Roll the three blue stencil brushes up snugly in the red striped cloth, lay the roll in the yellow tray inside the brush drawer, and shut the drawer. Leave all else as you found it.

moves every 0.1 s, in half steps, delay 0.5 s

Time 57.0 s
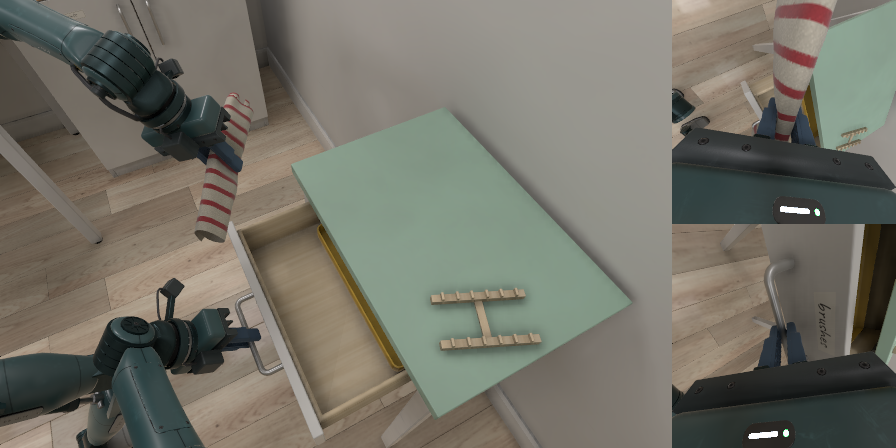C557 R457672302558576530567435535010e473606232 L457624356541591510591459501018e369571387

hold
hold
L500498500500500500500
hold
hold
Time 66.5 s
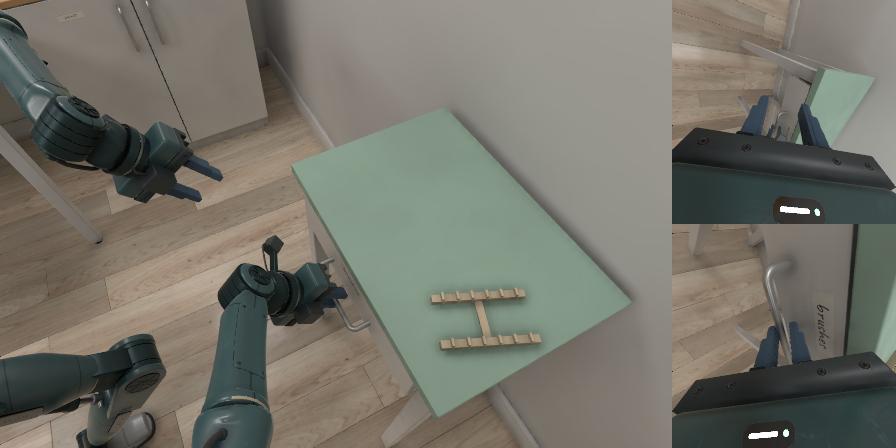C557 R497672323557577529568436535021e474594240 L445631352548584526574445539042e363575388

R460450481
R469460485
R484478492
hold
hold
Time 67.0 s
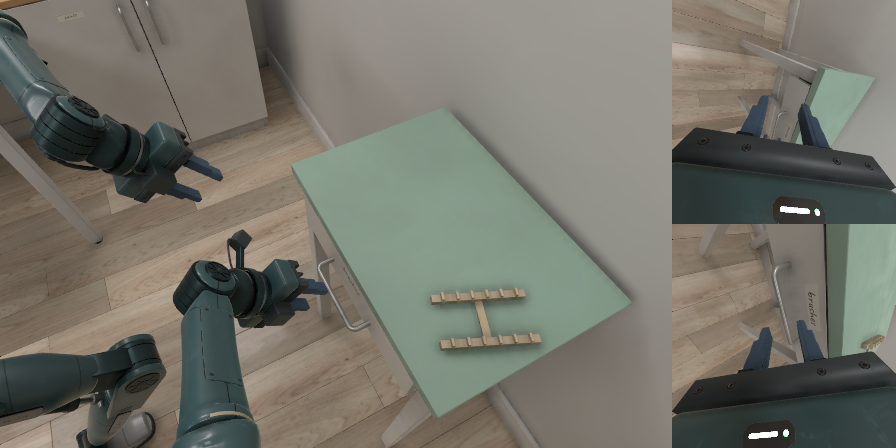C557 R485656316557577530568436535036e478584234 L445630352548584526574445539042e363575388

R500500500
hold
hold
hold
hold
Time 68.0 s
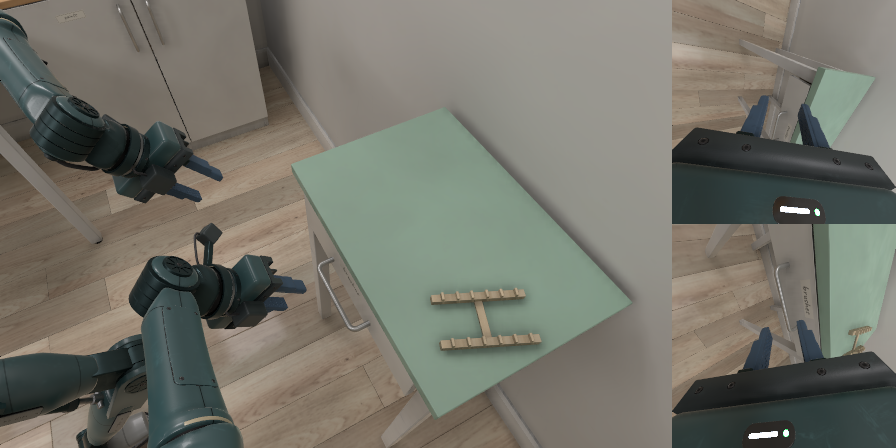C557 R480649314557577529568436535036e478580233 L445630352548584526574445539042e363575388

hold
hold
hold
hold
hold
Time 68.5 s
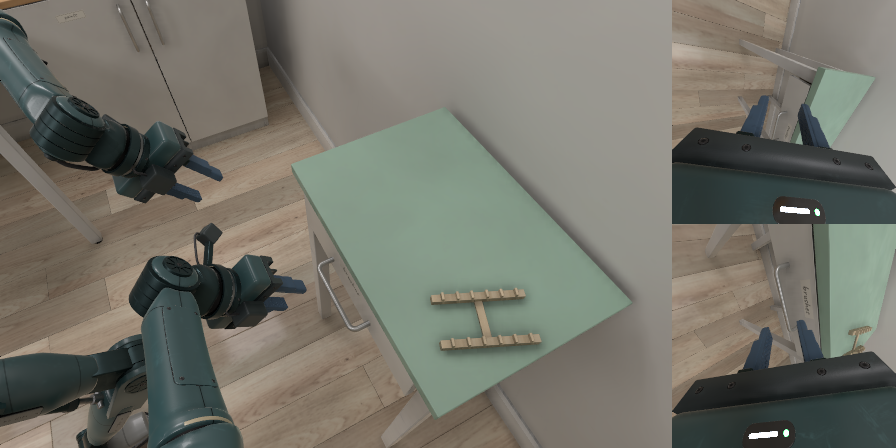C557 R480649314557577529568436535036e478580233 L445630352548584526574445539042e363575388

done
